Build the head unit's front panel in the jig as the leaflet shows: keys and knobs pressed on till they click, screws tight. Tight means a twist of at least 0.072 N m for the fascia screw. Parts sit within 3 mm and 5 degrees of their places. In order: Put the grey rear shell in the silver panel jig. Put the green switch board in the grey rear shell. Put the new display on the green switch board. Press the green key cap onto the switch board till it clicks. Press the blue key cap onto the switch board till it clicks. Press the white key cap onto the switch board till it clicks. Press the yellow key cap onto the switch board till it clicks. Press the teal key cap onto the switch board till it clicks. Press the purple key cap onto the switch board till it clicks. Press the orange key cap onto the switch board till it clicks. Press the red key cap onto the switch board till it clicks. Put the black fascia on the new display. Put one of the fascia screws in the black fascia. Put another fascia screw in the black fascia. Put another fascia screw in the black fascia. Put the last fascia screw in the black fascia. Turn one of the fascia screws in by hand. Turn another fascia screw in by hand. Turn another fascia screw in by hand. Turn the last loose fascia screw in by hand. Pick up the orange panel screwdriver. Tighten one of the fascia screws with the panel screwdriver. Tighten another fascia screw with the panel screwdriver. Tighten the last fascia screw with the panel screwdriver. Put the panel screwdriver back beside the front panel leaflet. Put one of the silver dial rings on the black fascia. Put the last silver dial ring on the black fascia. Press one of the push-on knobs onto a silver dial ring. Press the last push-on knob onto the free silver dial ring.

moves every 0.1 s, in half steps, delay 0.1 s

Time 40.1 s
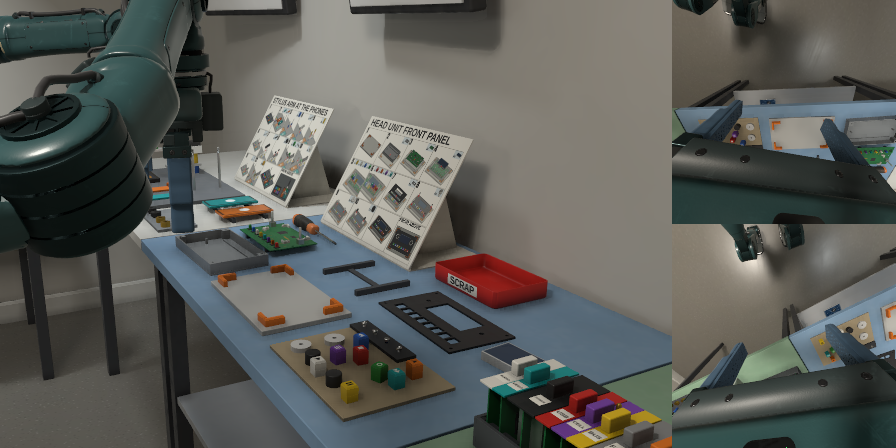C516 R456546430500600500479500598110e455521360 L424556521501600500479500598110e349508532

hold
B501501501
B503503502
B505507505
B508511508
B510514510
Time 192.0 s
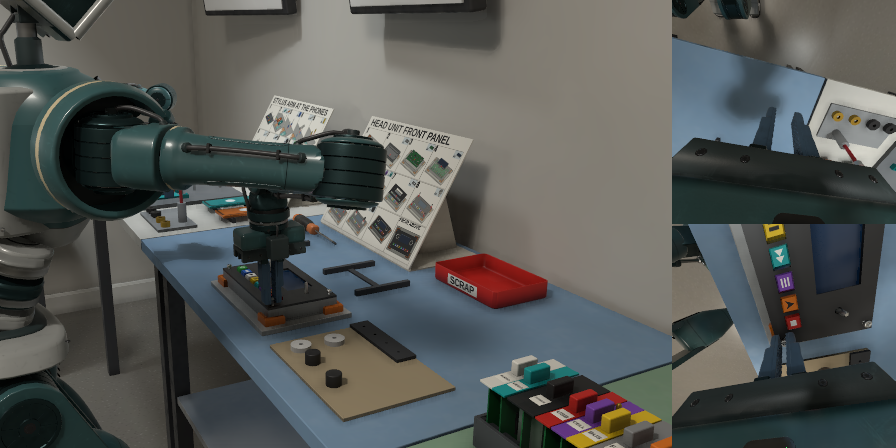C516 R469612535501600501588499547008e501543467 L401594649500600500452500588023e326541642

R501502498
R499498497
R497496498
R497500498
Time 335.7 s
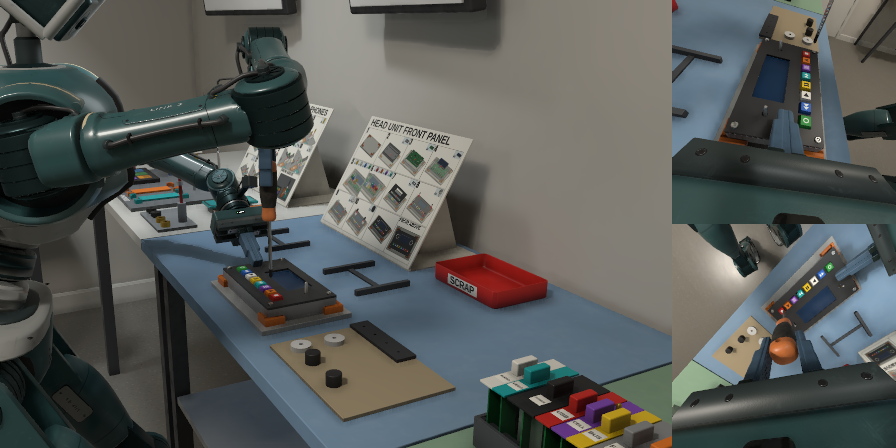C516 R468563542501600501494500600032e478523468 L459612582539553425411501454000e375561658

R500500464498428502500
R502500478500452500500
R502500490500474500500
hold
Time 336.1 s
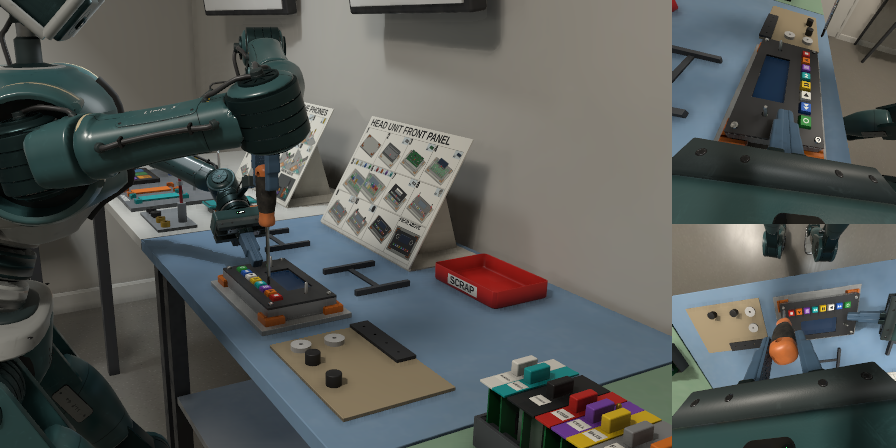C516 R468563534500600500443500582032e477524461 L459612582539553425411501454000e375561658

hold
hold
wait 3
R502508500
R502516502
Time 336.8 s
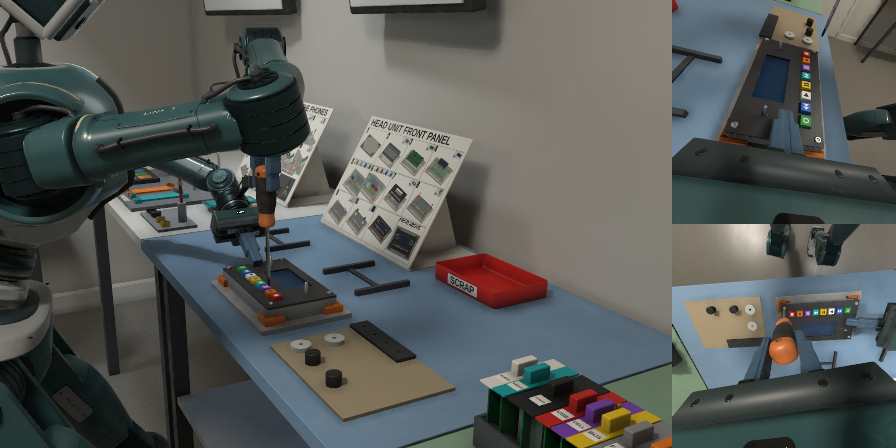C516 R468563534500600500440500580032e477524461 L459612582539553425411501454000e375561658

R502528502
R500534500
R500532500500500498500
R500526500
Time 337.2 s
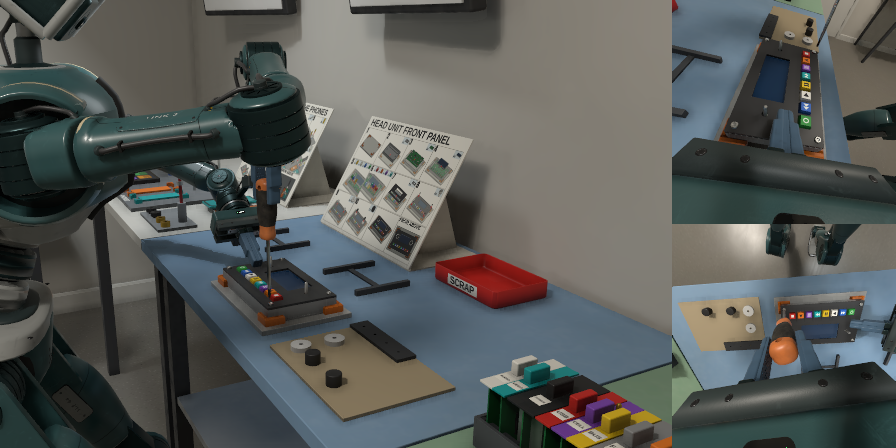C516 R468569534500600500440500580032e478527460 L459612582539553425411501454000e375561658

R502516500
R502510500500504502500
R502508500500522502500
R500508500500546500500
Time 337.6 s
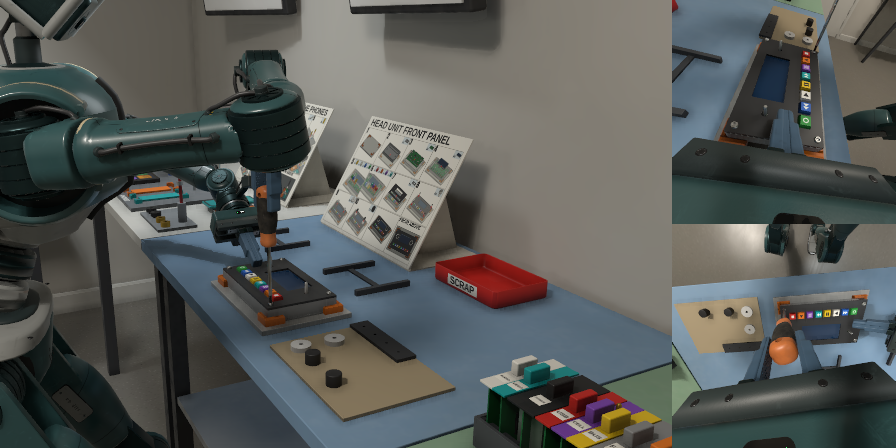C516 R468571534501600500442500582032e478529460 L459612582539553425411501454000e375561658

R500508500500570500500e498492498
R500508500500588500500e498488500
R502508500500594500500e498490500
R502508500500596500500e498490500
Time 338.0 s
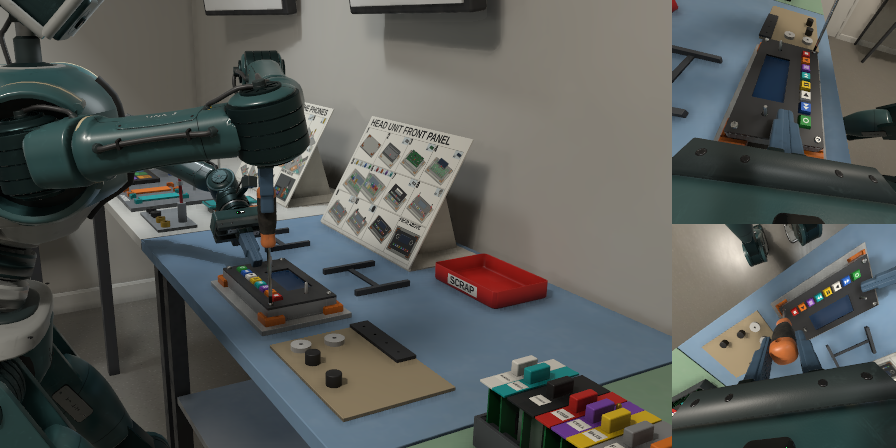C516 R468571534501600501492500600032e477527460 L459612582539553425411501454000e375561658

R502506500500598500500e498490500
R502506500500596500500
R500506498500596500500
R500506498500596500500e496486497
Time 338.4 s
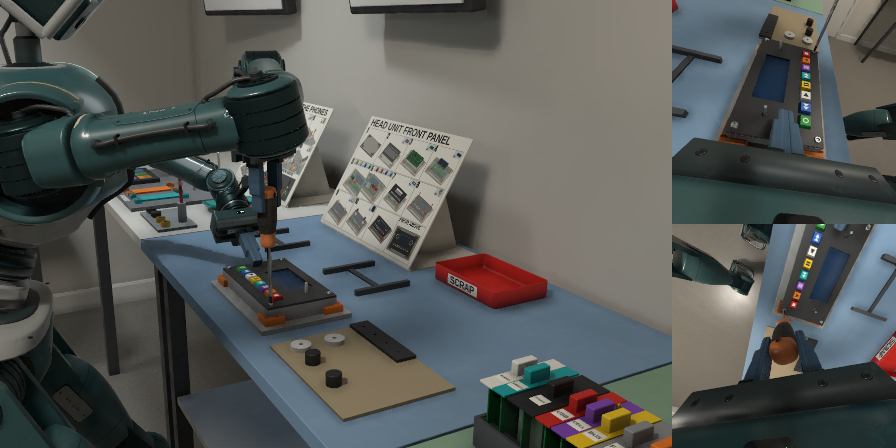C516 R468571534501600501559499581032e477524459 L459612582539553425411501454000e375561658

R502506500500596500500
R502506500500598502500
R502506500500596502500
R500506500500596500500
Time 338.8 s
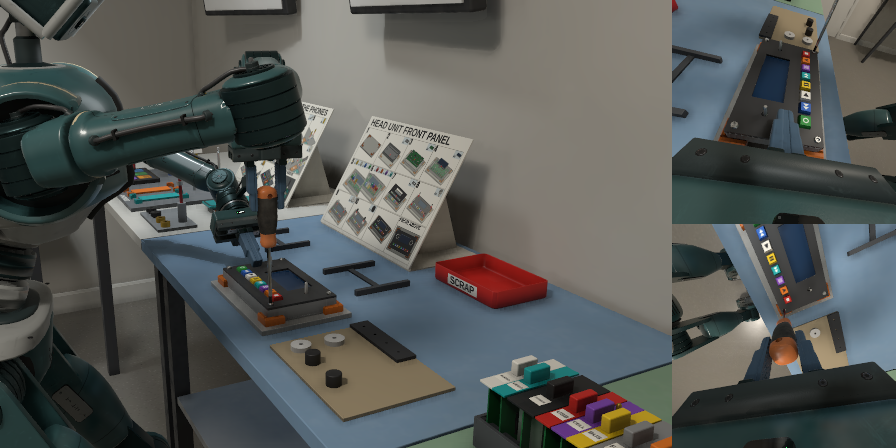C516 R468571534501600501597499523032e476522459 L459612582539553425411501454000e375561658

R500506500498598500500e496480501
R500506500500598500500
R500506498500596502500
R500506498500596502500
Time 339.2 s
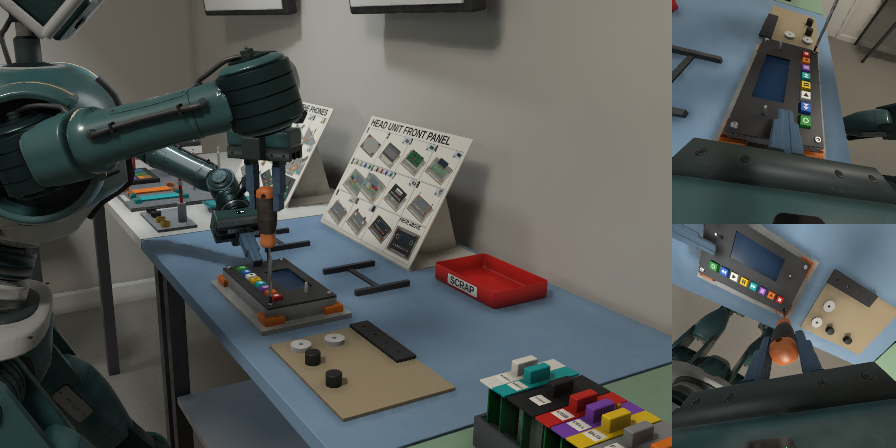C516 R468571534502600501589499454032e475518459 L459612582539553425411501454000e375561658

R500506500500596502500
R500506500498594502500e495482505
R500506500498580502500
R500506500500562502500
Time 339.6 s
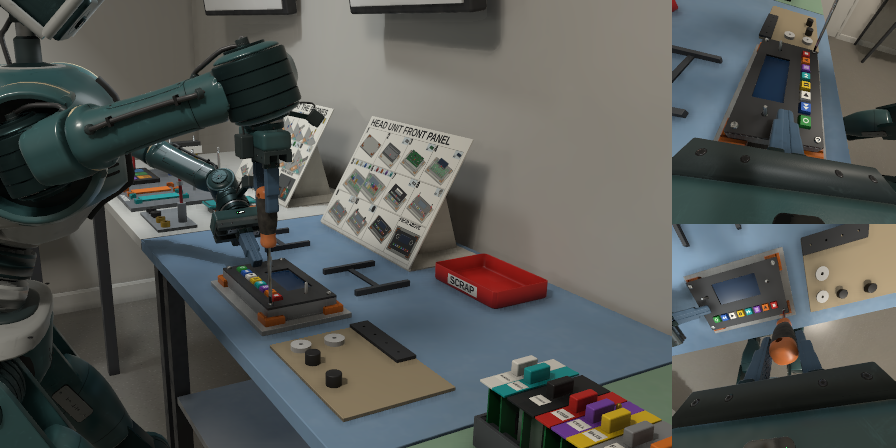C516 R468571534502600500540500408032e475515459 L459612582539553425411501454000e375561658

R500506500500538502500
hold
hold
hold
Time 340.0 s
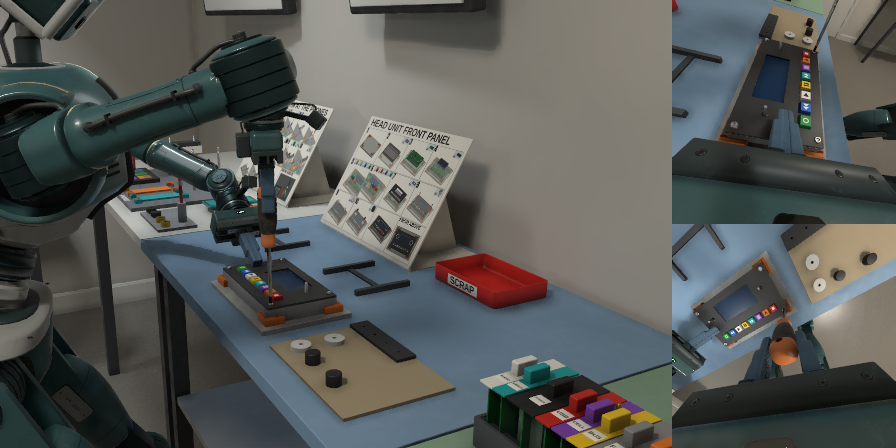C516 R468571534502600500519500402032e474514459 L459612582539553425411501454000e375561658

R500504500498480502500
R500502500498462502500
R500496498500468500500
R500488498 L498508502
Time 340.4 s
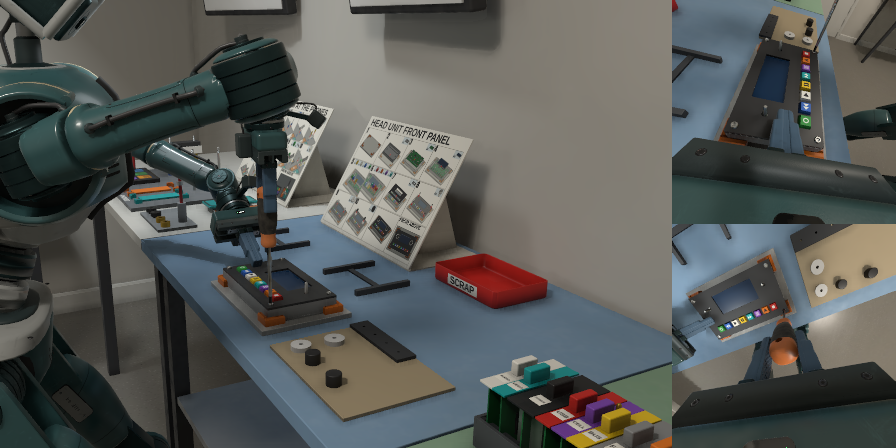C516 R468571534501600500535500406032e474514459 L459612582539553425411501454000e375561658

R500468500 L495500505
R501454506498506502500 L492488511
R500452520500526500500 L489466516
R500458536500546500500 L489444518496500499540
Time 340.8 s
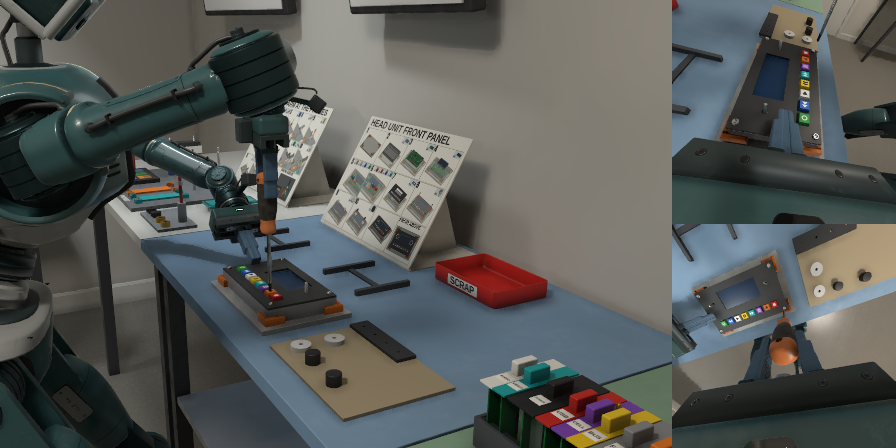C516 R468564535501600500533500406032e474512459 L458610583539554425411500454000e374560659

R501468553500568500500e491462549 L494424513487500494540
R503478565502586500500e487462561 L502406502478498488540
R504482570502594500500 L507396495472496485533
R502482569502594500500 L508392491471496483500
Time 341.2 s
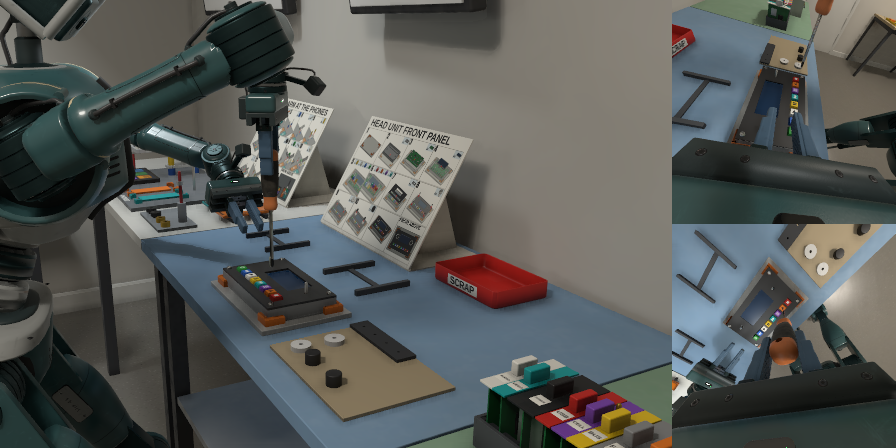C516 R469558547501600500480500402032e472505469 L457592585542543420412500453026e368554660

R502482569502594500500 L508388491469496482500
R501484565502588500500 L508390491469496482500
R501488551502568500500 L510400488470496485500
R502492535500546500500 L513414484474496485500
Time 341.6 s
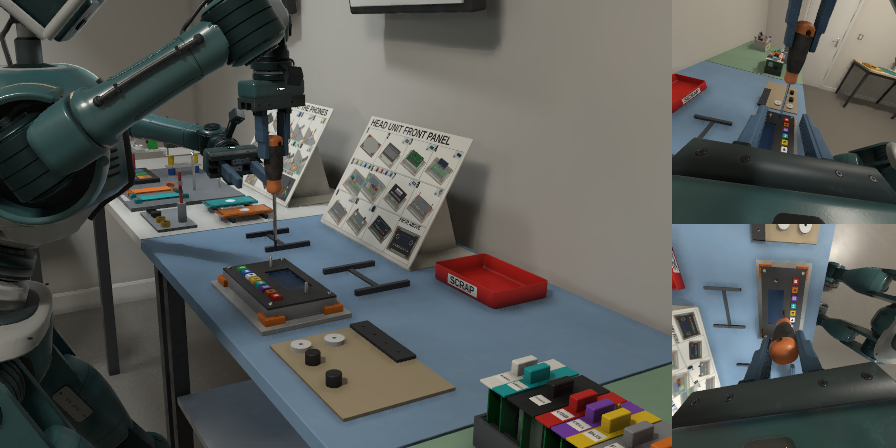C516 R469555561500600501424501435032e468499483 L459569583549518415413500450046e364550660

R501496516500524500500 L517444475483498491500
R501498504 L520474467491500496500e529540495
L518492469496500497500e530542493
R500500500500500500500 L514500478e521526496
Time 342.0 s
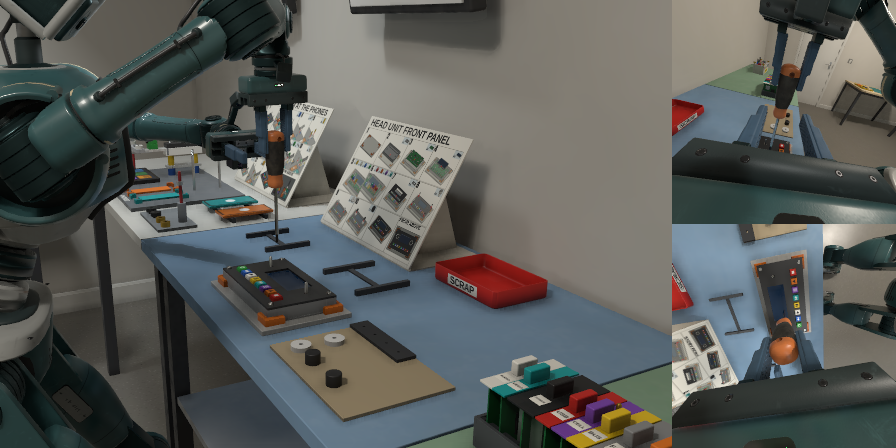C516 R469554564501600501415501447032e466498488 L462558577550506414414500450046e367554660

Le511512498
hold
L500502500
hold
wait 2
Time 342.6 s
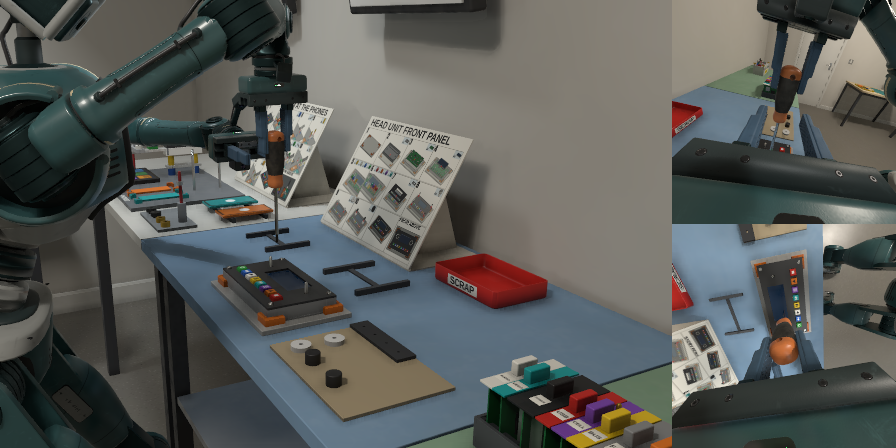C516 R469554564500600501415501448032e466498488 L464558575551506414414500449046e370558659

L506502491
L512504480
L520504467e536526492
L526502458
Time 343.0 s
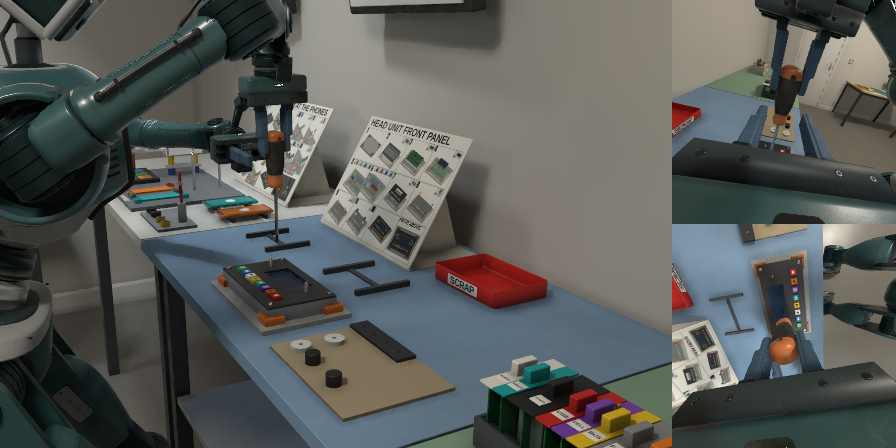C516 R469554564501600501415501448032e466498488 L465559572551506414414500449046e372559659

L526502456
L523502461
L515502472
R500500500 L509502483
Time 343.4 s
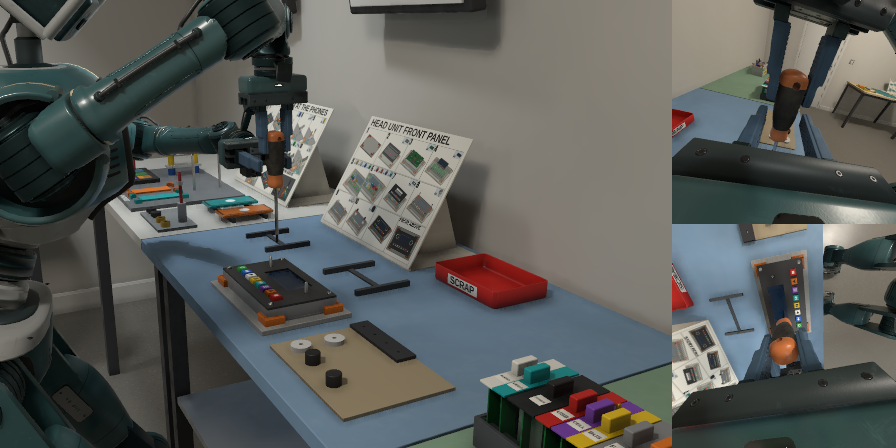C516 R469554564501600501415501448032e466498488 L471559564551506414414500449046e383563657

L503502492
hold
hold
L500500500500500500460
L500500500500500500460
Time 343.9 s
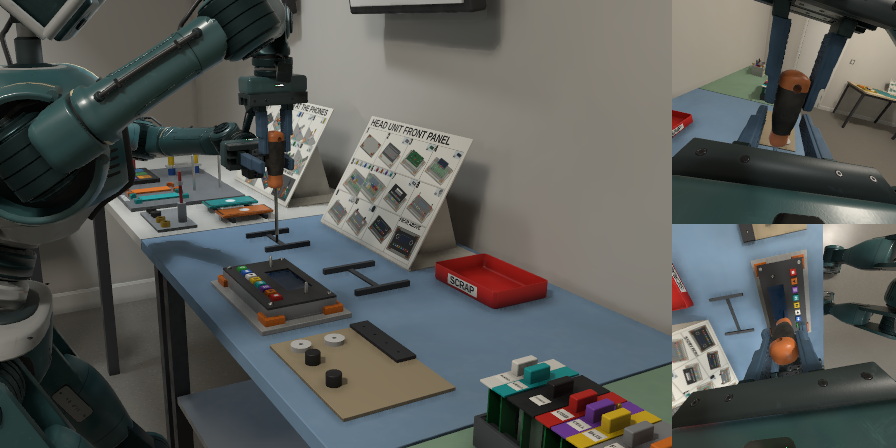C516 R469554564501600501415501447032e466498488 L471560562551506414414500449046e385563656

L500500500500500500460
L500500500500500500466
hold
hold
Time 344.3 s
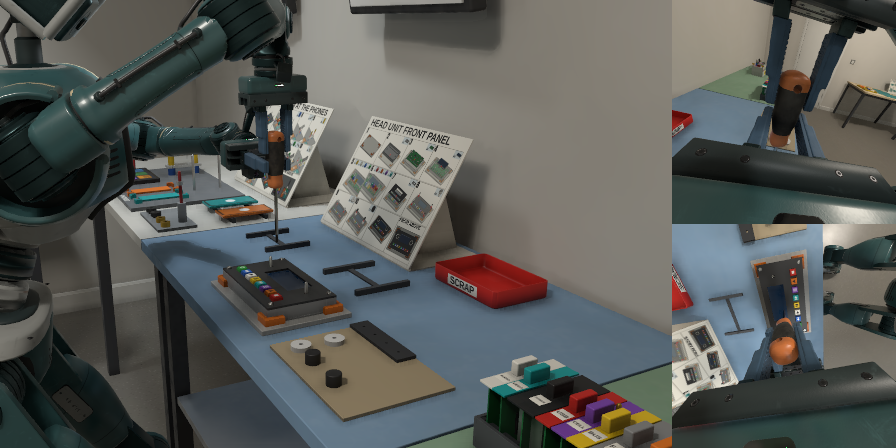C516 R469554564500600501415501448032e466498488 L472560562551506414414500449032e385563656

hold
hold
R500500500500500500515
R500500500500500500512
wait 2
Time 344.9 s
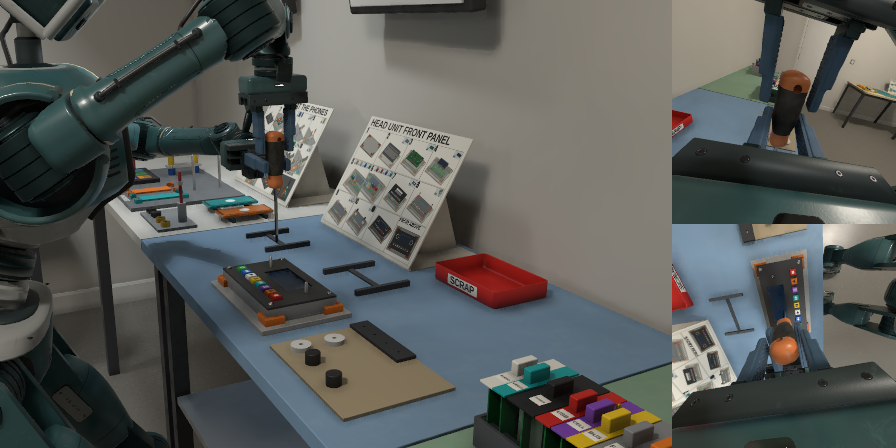C516 R469554564500600501415501448044e466498488 L471560562551506414414500449032e385563656

R500492500
R500480500
R500460500
R500442498
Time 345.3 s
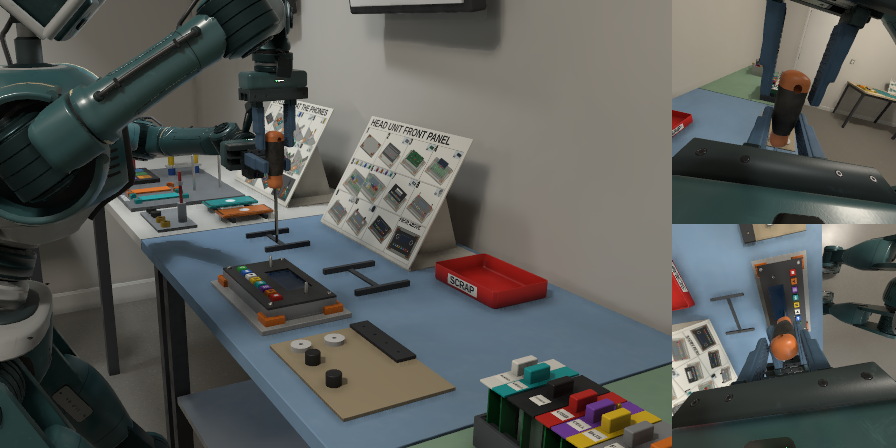C516 R469551564500600501415501448044e466497488 L472560562551506414414500449032e385563656

R509440483
R525454460
R540474434
R552490416
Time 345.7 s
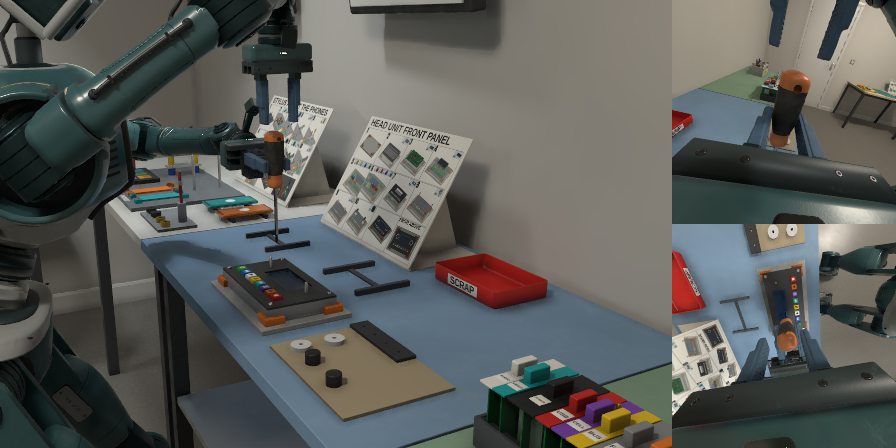C516 R473540559501600501415501447044e464493485 L471560562551506414414500449032e385563656

R557498407 L501504504507500497500
R558502405 L501510516518502489500
R551512406 L502516533535506476500
R539528407 L505524552553510465500
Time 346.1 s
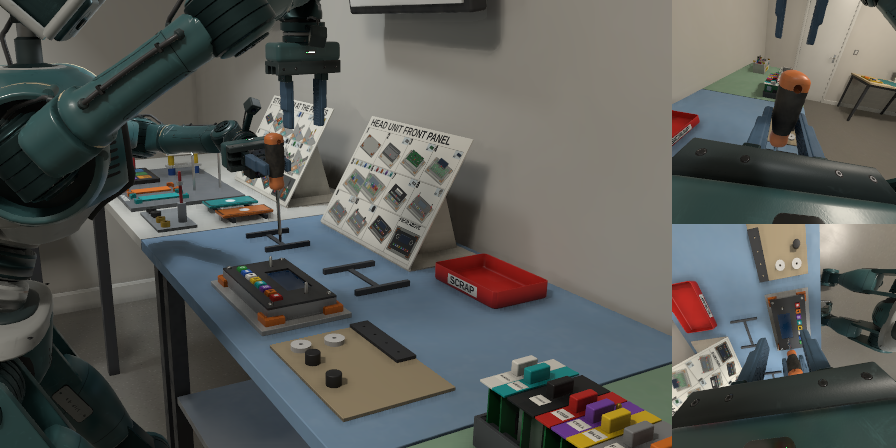C516 R485539539500600501415501447044e466496468 L472561564550511414414510451032e385562657

R526544411 L505532562564514459500
R517560414498500500500 L506534568569520455500
R511570415e492534421 L506534568569526455500
R507574416e485536422 L506534568569532457500
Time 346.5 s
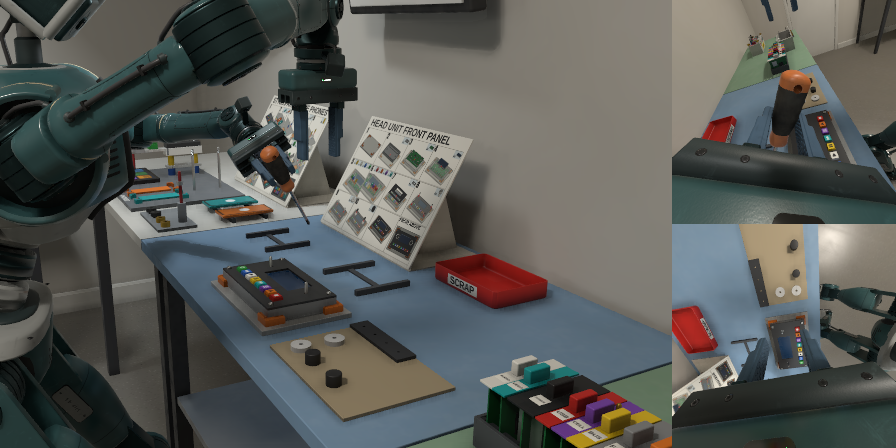C516 R490550519501600501415501448044e466502450 L473568578547536419420555477032e382558659

R507572414 L504534568566536459500
R507572414 L504534570566540461500
R509572416 L504532570563544464500
R509572414498500500500 L504534572562550468500
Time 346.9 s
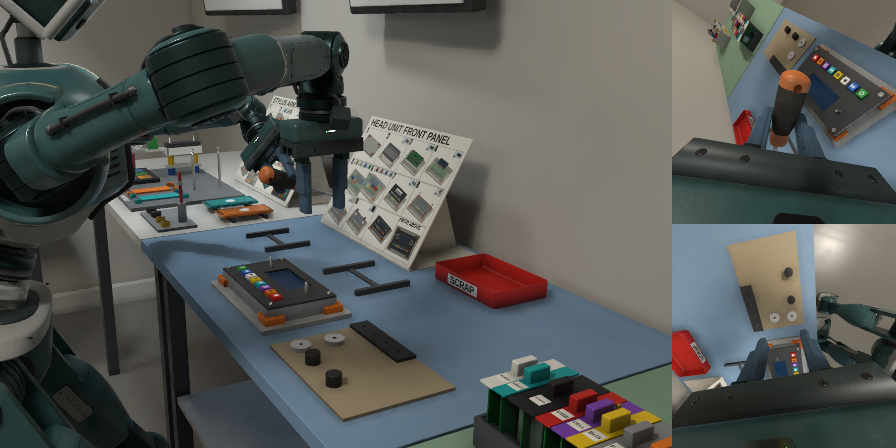C516 R492566501501600501415501447044e462511433 L474575593541560431442575530032e382555659

R507572414 L504532570560554470500
R507572416 L504532570559556474500
R507572416 L504530570557560478500e527490497
R509570416 L504530572554564481500e527488497
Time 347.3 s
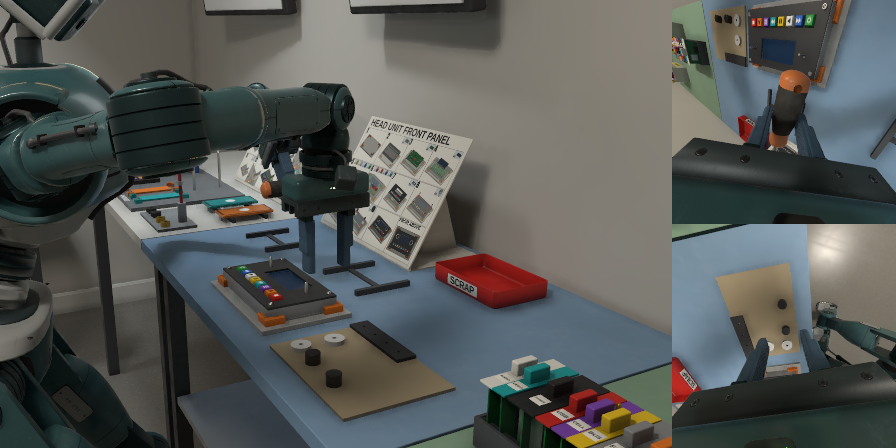C516 R494581483501600500415501447044e455522419 L475582608531580448479559578032e387555658

R507562426 L503530574553568485500
R506544446498500500500 L501530573551570489500
R503524470 L502530571546572492500
R502510488 L503530574543574496500
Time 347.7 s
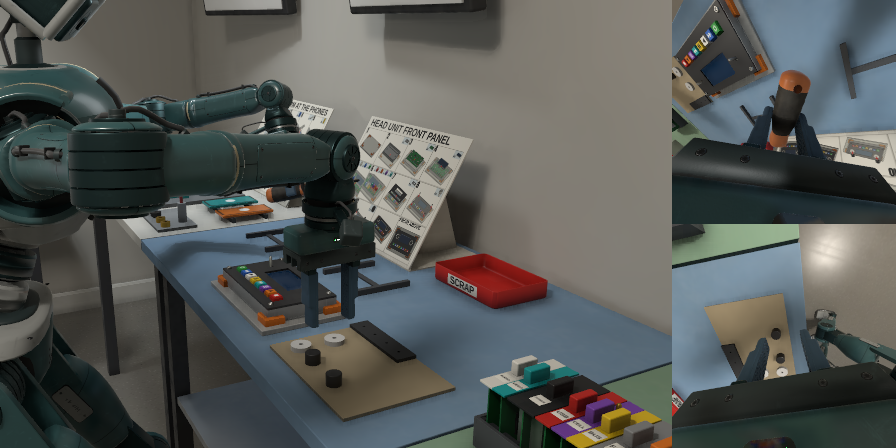C516 R495593469501600499415500447044e447530411 L475588624518593469529525592032e393553657

L504528572542574501500
L503526574540576505500
L503526576533568508500
L504528582525554508500
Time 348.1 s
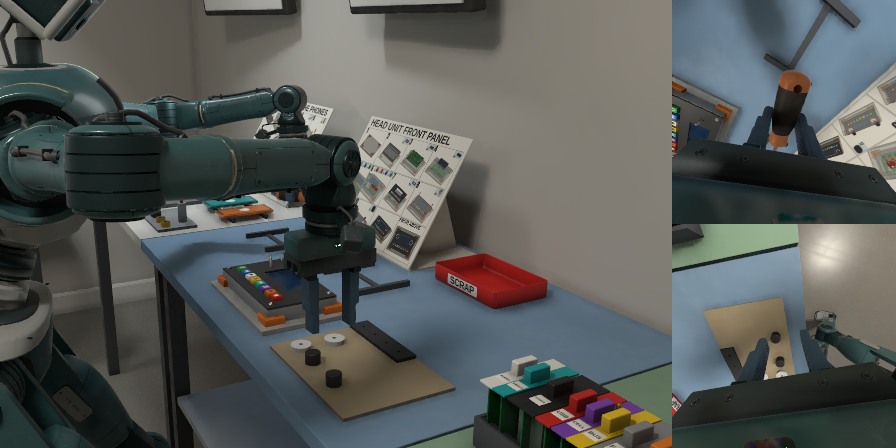C516 R495594468501600499415500448044e447530411 L476594640505599491574502567032e399552655

L506530590515534507500e513492496
L509534597508516503500
L513534600
L513536600
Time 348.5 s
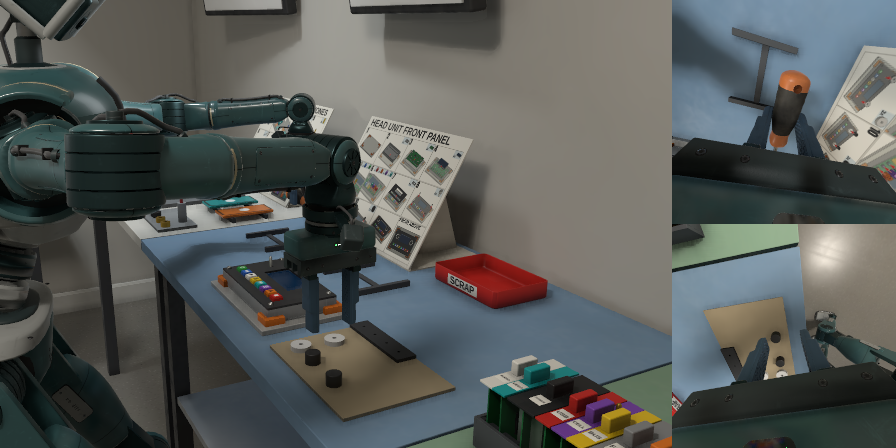C516 R495593468501600499415500447044e447530411 L477601660499600500587501549032e403551654

L511538589
L508544570
L504552543
L503558517
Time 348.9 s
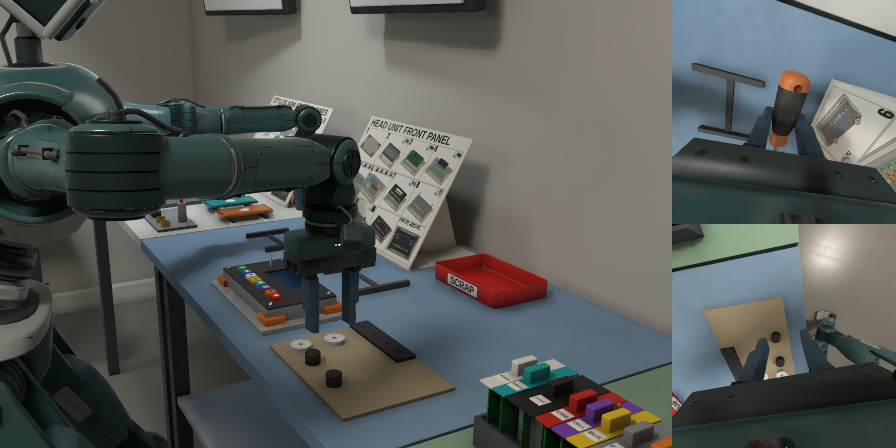C516 R495593468501600499415500447044e447530411 L479610677499600500587501550032e408553651

L501554504
L502544500
L502530500
L500518498
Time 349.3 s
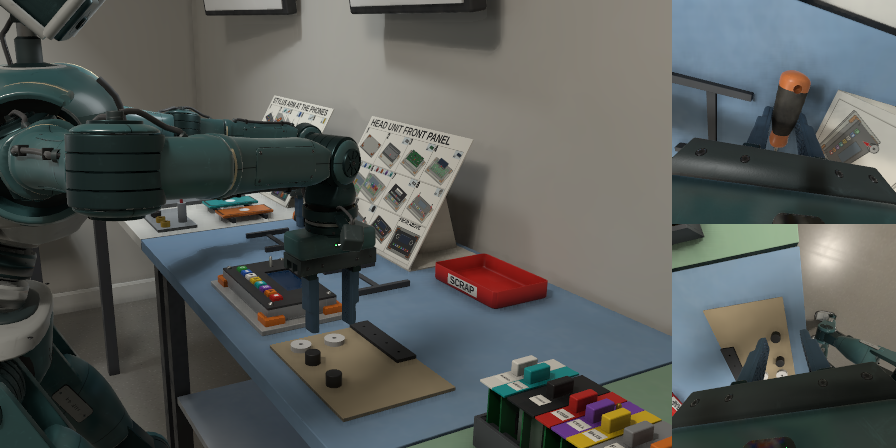C516 R495593468501600499415500447044e447530411 L479621678499600501587500550032e411557648

L500508498
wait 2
L500500500
hold
R499500504500492500514 L500500500500500500515
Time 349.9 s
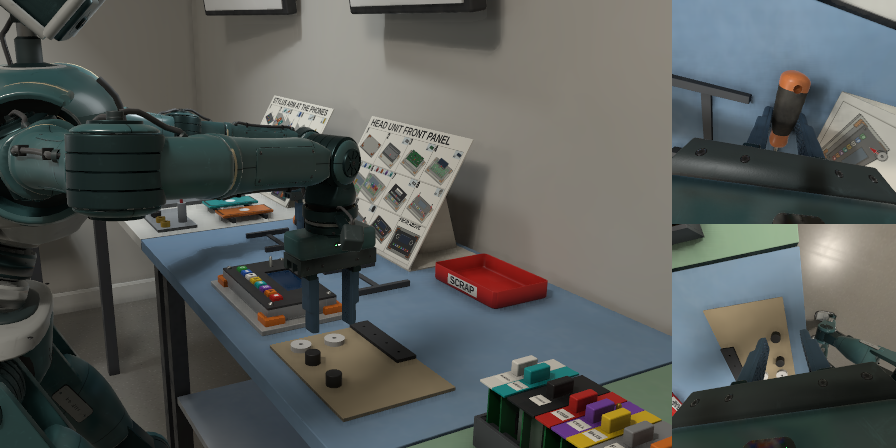C516 R495593468501600499415500448044e447530411 L479623678500600501587500550032e411558648

R500502514500474500500 L500500500500500500511
R501506529500450500500e518486515 L500494500
R501510543500424500500 L500484500
R501508551500406500500 L500464500
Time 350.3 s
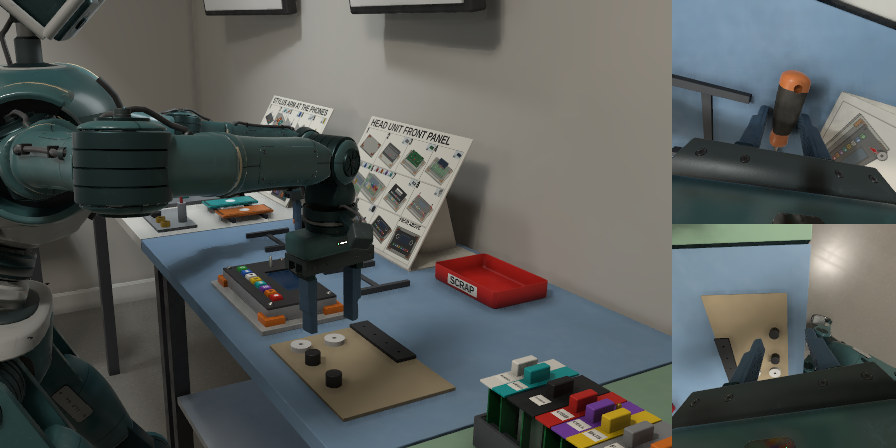C516 R495594471501600499427500432058e449529412 L479622678500600501587500550043e411558648

R500510555500398500500 L500442500
R502510555500398500500 L498428498e487464514
R500512555500398500500 L493426493
R500510555500396500500e534494538 L480436474
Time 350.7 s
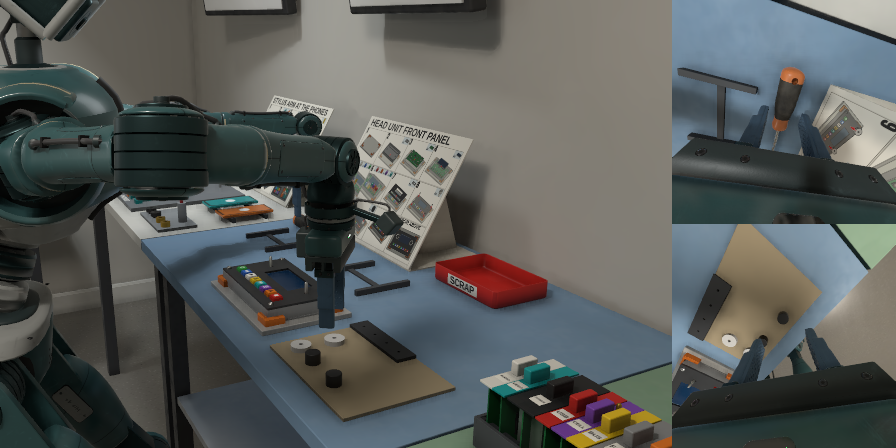C516 R496596483501600499491499400058e457527419 L479611678500600501587500550043e409553650

R500510555502398500500e531494540 L462456449
R500510555500398500500e531496542 L448470428
R501510553500398500500e531502544 L439480418
R502510555500396500500e529504542 L435482411
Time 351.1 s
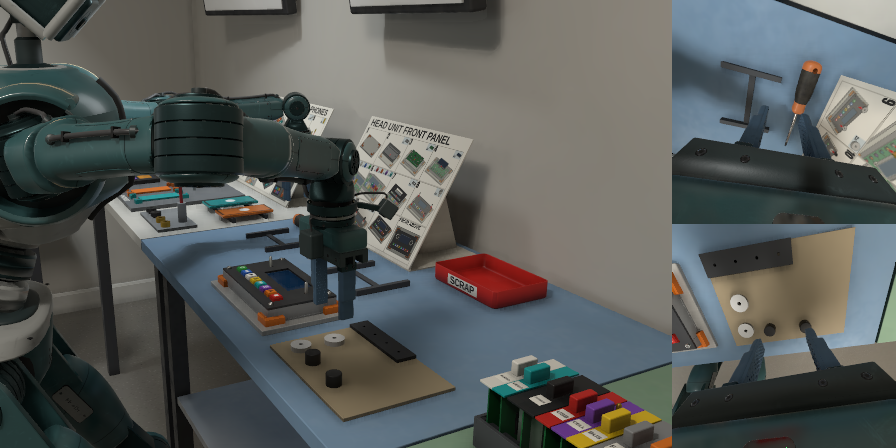C516 R496599495501600500562499422058e464527428 L472600668500600501587499550043e398550656

R502512555502396500500e527502543 L433484409
R500510555502398500500 L435484411498498500500
R500510555500398500500 L436484414
R501514551500406500500 L446486425
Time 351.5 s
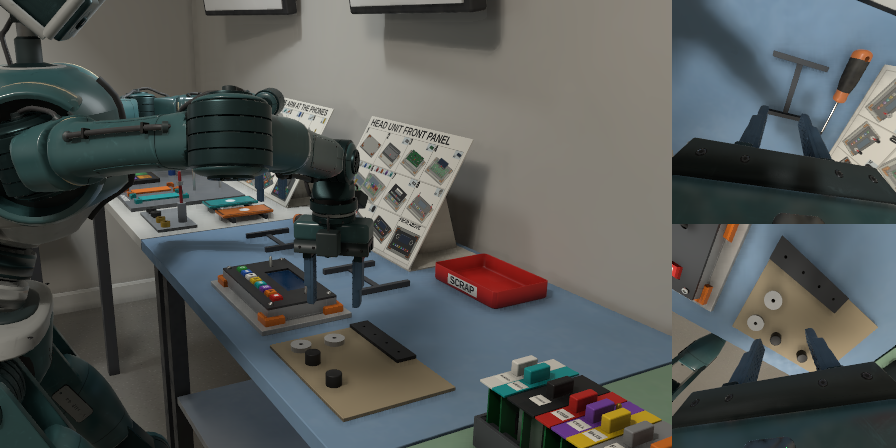C516 R496601507501600500599499487058e470527438 L458596649501600502587498550043e384548660

R501524541500422500500 L461490444
R501538529500446500500 L477496468
R501550514500474500500 L491500484
R501550504 L499500496
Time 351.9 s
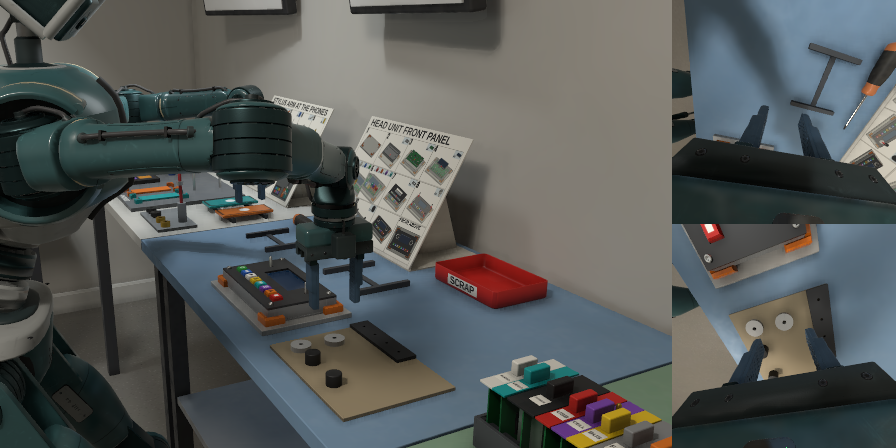C516 R496606516500600500590500544058e474531446 L449594637501600502586498550043e378547661

R500538500502500498500
R498522498
R500510498500500500500
R500504500
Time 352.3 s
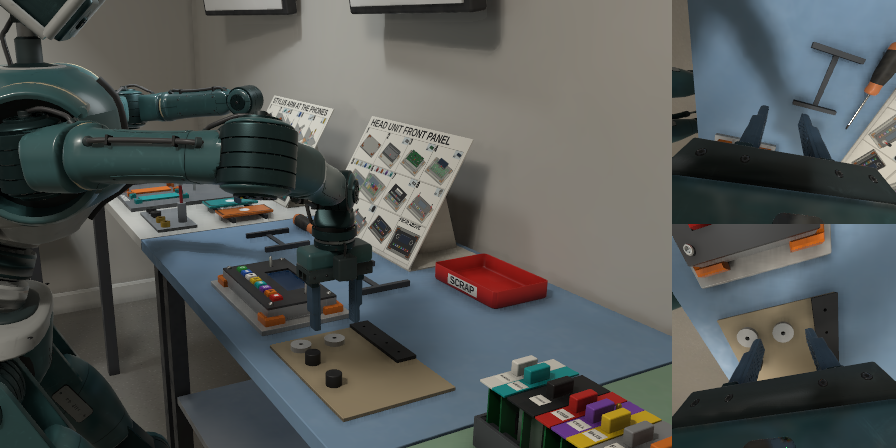C516 R496614516501600501588499547058e475535447 L449594637501600501586499550043e378547661

hold
hold
hold
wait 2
R500504500500500500484
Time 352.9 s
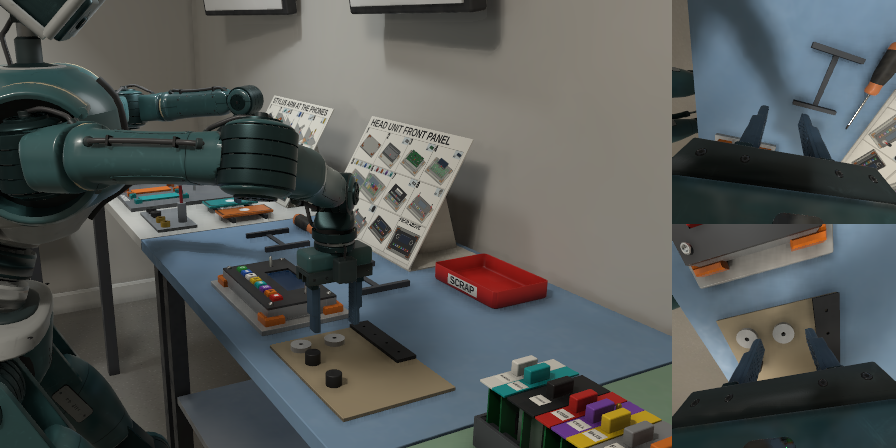C516 R496615516501600501588499547058e475535448 L449594637501600501586499550043e378547661

R500512500
R498522500
R498528500e501504504
R500524500 Le500498500
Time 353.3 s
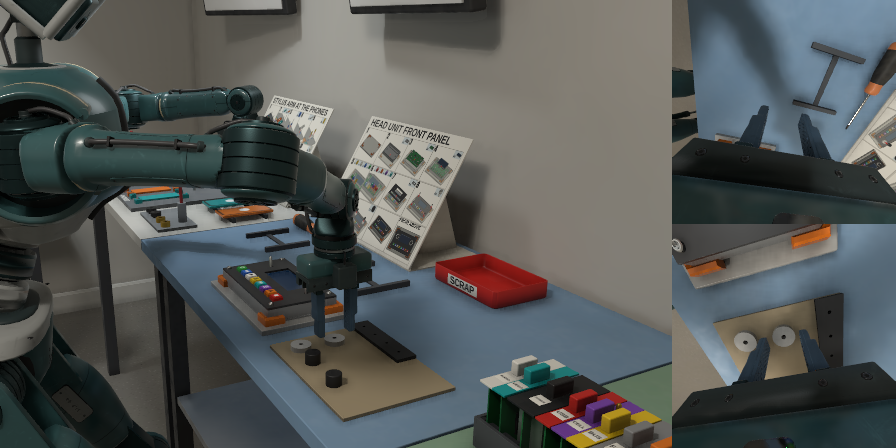C516 R496618516500600501588499547042e475536448 L449594637501600501586499550043e378547661

R500516500
R500508500
R498506498
hold
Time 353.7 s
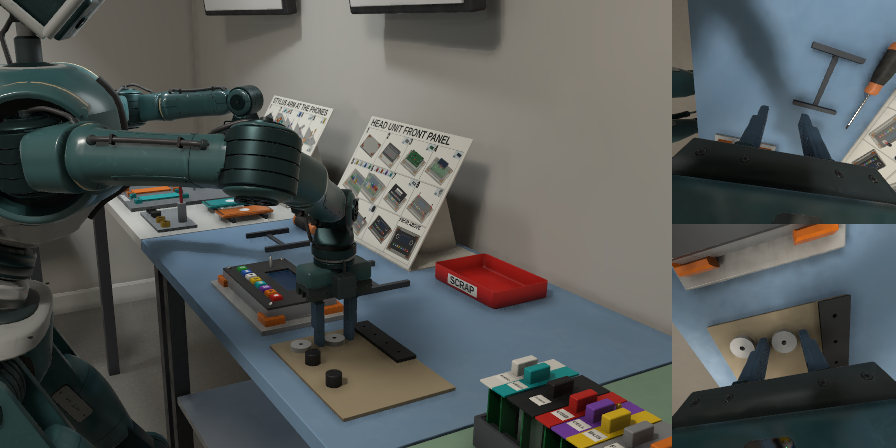C516 R496621516500600501588499547042e476536449 L449594637501600501586499550043e378546661

R500500500500500498460
R500500500500500498460
R500500500500500500463
hold
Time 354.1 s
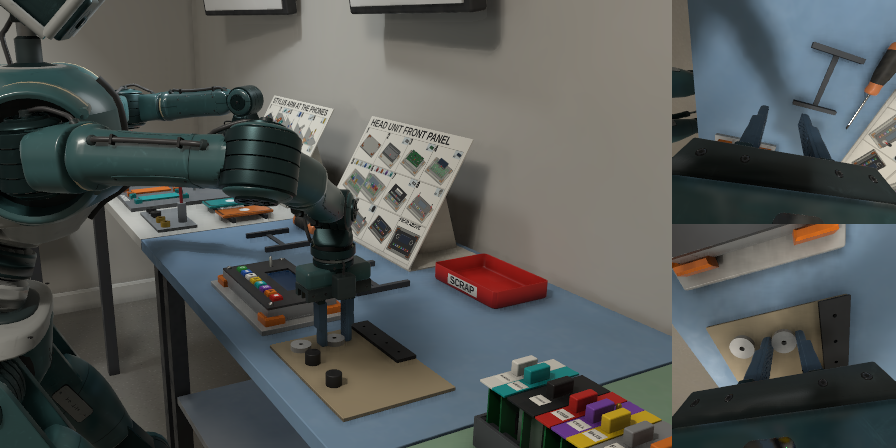C516 R496621516501600501588499547032e476536449 L449594637501600501586499550043e378547661

R500492500
R500478500
R500458500
R500436500
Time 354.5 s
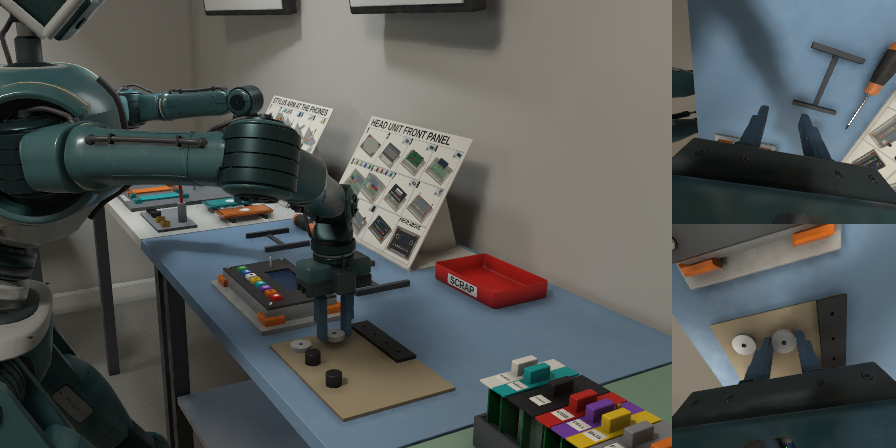C516 R496618516501600501588499547032e476536449 L449594637501600501586499550043e378547661

R497430508
R492436521
R482454544
R467478569
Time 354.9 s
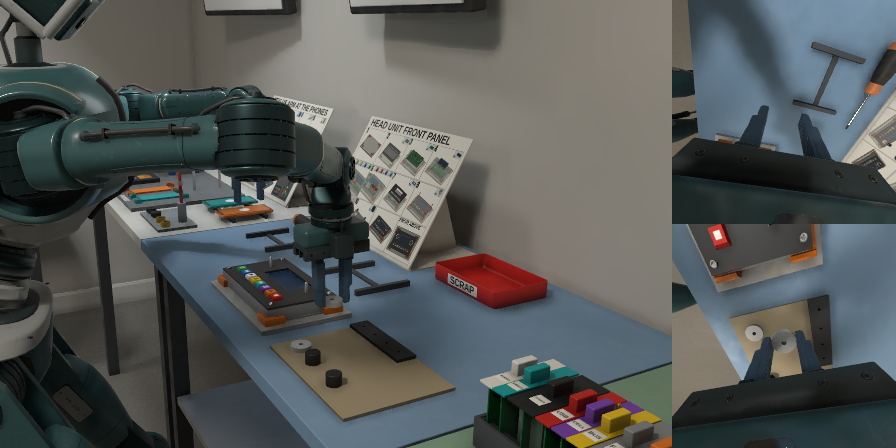C516 R495604519501600501588499547032e475529448 L449594637501600501586499550043e378547661

R460494588
R457500594
R457500596
R457500596
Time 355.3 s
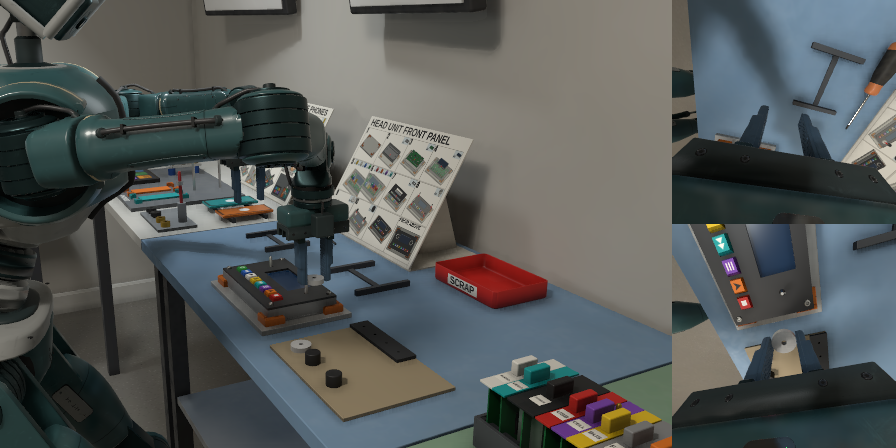C516 R486603538501600500588499547032e478528462 L449594637500600501586499550043e378547661

R457502596
R457500596502500500500e494500592
R457500594
R457500594
